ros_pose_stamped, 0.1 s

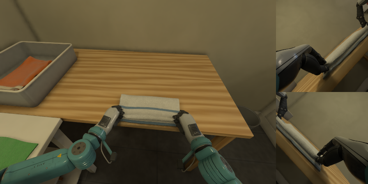R 489 -131 30, 68 19 -71, 68 20 71, 1, tips 18 36 125, 22 53 126, 2 50 126. L 490 117 30, 68 -20 -70, -67 20 -71, 2, tips 18 -33 125, 22 -50 126, 7 -49 126. Base. Head 6 46. Camera 185 8 495, 69 7 -72, 10 -99 0
right_pose: {position: {x: 0.4893, y: -0.1313, z: 0.0304}, orientation: {x: 0.556, y: 0.737, z: 0.304, w: 0.234}}
right_gripper: {position: 0.0007}
right_thumb: {thumb_x: 0.0180, thumb_y: 0.0357, thumb_z: 0.1246}
right_index: {index_x: 0.0216, index_y: 0.0529, index_z: 0.1264}
right_middle: {middle_x: 0.0015, middle_y: 0.0499, middle_z: 0.1257}
left_pose: {position: {x: 0.4901, y: 0.1169, z: 0.0300}, orientation: {x: -0.552, y: 0.740, z: -0.307, w: 0.233}}
left_gripper: {position: 0.0019}
left_thumb: {thumb_x: 0.0182, thumb_y: -0.0330, thumb_z: 0.1249}
left_index: {index_x: 0.0218, index_y: -0.0503, index_z: 0.1257}
left_middle: {middle_x: 0.0070, middle_y: -0.0494, middle_z: 0.1264}
base: {forward: 0.0000, left: 0.0000, turn_left: 0.000}
head: {pan: 0.101, tilt: 0.800}

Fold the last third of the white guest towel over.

right_pose: {position: {x: 0.4813, y: -0.1309, z: 0.0295}, orientation: {x: 0.553, y: 0.737, z: 0.311, w: 0.233}}
right_gripper: {position: 0.0000}
right_thumb: {thumb_x: 0.0186, thumb_y: 0.0661, thumb_z: 0.1109}
right_index: {index_x: 0.0187, index_y: 0.0299, index_z: 0.1154}
right_middle: {middle_x: 0.0046, middle_y: 0.0392, middle_z: 0.1198}
left_pose: {position: {x: 0.4812, y: 0.1169, z: 0.0291}, orientation: {x: -0.551, y: 0.737, z: -0.312, w: 0.235}}
left_gripper: {position: 0.0001}
left_thumb: {thumb_x: 0.0182, thumb_y: -0.0637, thumb_z: 0.1116}
left_index: {index_x: 0.0180, index_y: -0.0290, index_z: 0.1152}
left_middle: {middle_x: 0.0048, middle_y: -0.0378, middle_z: 0.1197}
base: {forward: 0.0002, left: 0.0000, turn_left: 0.000}
head: {pan: 0.100, tilt: 0.799}
